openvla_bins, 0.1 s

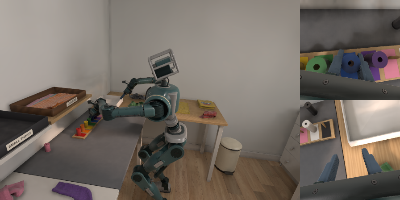R -283 -30 1710, -63 70 34, 13 -34 93, 52. L -510 152 1464, -57 65 50, 42 -30 86, 29. Base. Camera 732, 6 -93 -35

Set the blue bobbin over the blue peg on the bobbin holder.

128 128 128 128 128 128 122 128 130 129 128 128 128 61 128 128 128
